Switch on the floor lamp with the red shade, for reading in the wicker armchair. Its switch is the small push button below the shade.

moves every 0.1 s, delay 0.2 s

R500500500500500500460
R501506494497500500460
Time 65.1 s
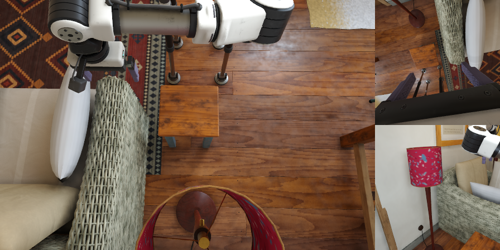C575 R450647321500600500400500503110e538609335

R503515486492499499460
R506526476487499499500
R509533469483499499460
R511535465481499499460e512504503
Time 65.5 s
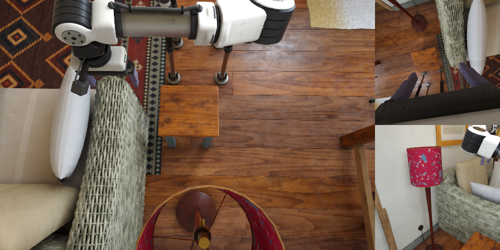C575 R450651317500600493400501502093e538609335

R512535464480499498460
R512533465480499498460
R514531466480499499460
R515529467480499499472
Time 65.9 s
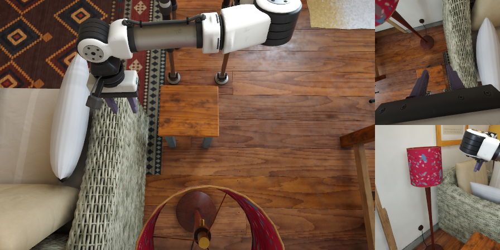C575 R455665303503594466400503500036e543611336

R516528469480499499500e507507501
R517526470480498498500e508505501
R519525470480499498500e506508500
R520523472480499499500e506513499
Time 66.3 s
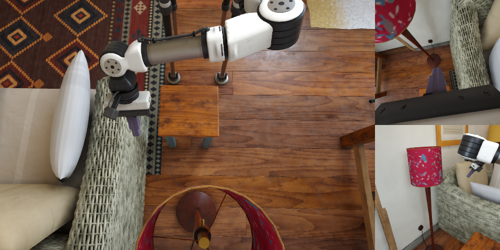C575 R461677289505581441400504497000e547615336

R522521473480499499500e507515499
R523519475480499498500e508515499
R524517476480499498500e507516499
R525515478480498499500e508518499
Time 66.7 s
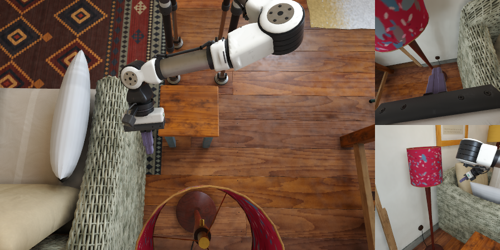C575 R469687277507561421400504494000e549620336

R527514479480498499500e507520499
R528512481480499498500e508521500
R530510482480499498500e508521501
R531508484480499498500e507519501
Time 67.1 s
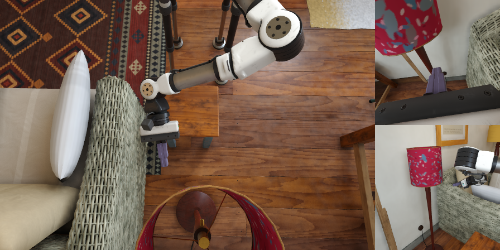C575 R480693268510536407401504491000e552627335

R533507485479499499500e508520502
R533504485480499499500
R533502484480499498500e515530506
R531499483481499498500
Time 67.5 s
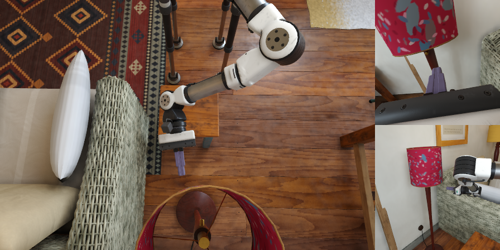C575 R493697261512508401401502488000e556635336

R528498483483499499500e519541514
R519495483486499499500e515539513
R512493484489499499500e507528508
R504493489493500499500
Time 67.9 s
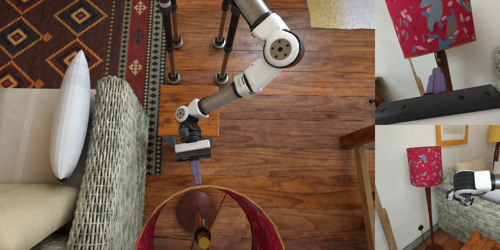C575 R505696254514483403401500486000e562648339

hold
R500499499499500500500
hold
hold
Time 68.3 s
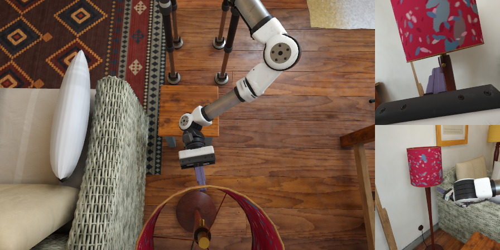C575 R507694250514474404401500485000e563655341

R499501490
R498502474
R497502462e482504489
R498502460e481503489
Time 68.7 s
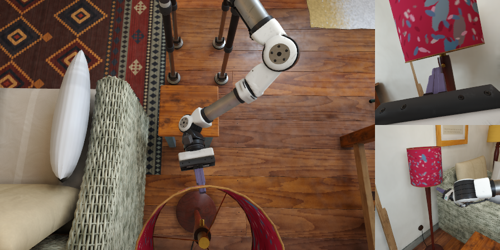C575 R507694247514474405401500485000e563656341

R499501466e482503490
R499501476
R499500485
R500500491
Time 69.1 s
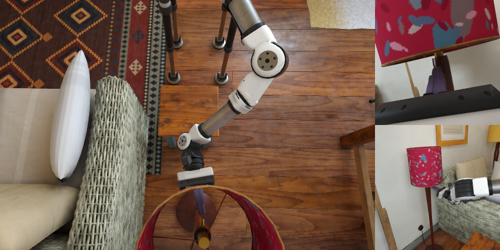C575 R506695232514474405401500485000e555658336

R501500494
hold
hold
R500501506500500500540
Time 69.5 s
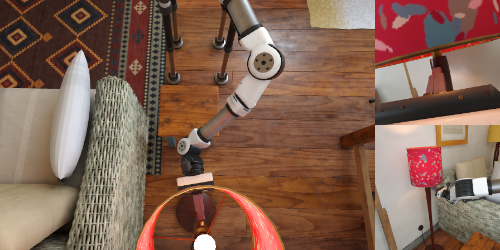C575 R505695229514474405401500485000e553659335

R499502515500500500540
R498504528500500500540e513498507
R498505537500500500540e513498507
R497506543500500500540e515499509
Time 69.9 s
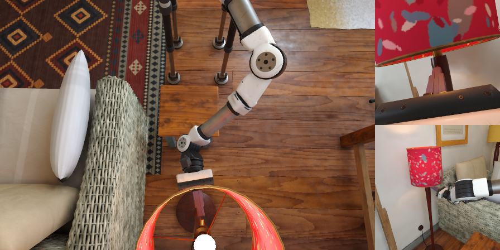C575 R505695233514474405401500485000e554659336

R497505545500500500540e514501509
R497506542500500500540e515506511
R497504536500500500540e516516515
R498503526500500500540e512517513
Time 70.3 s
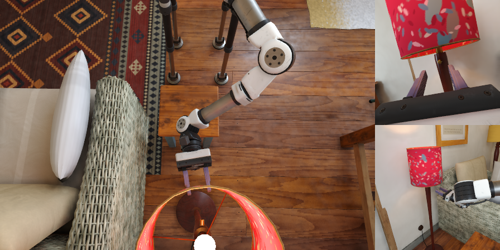C575 R504698251514474404401500486058e560658340

R499502517499500500531e506509507
R499501508
hold
R500500500
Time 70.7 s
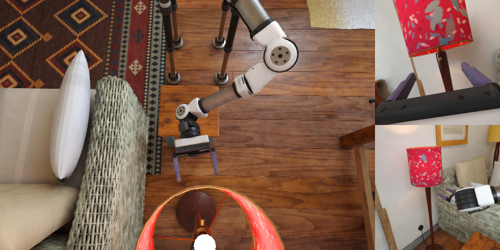C575 R504699260514474404401500486110e565663344

hold
hold
hold
hold
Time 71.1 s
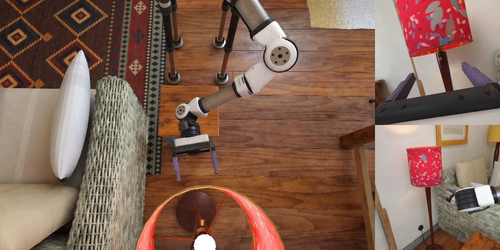C575 R504699261514474404401500486110e565663344

hold
hold
hold
hold
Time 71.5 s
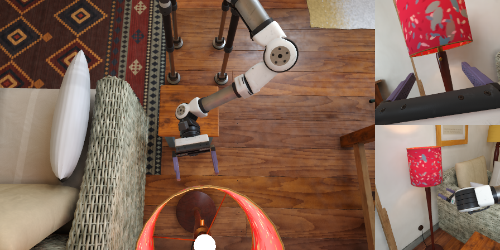C575 R504699261514474404401500486110e565663344

done
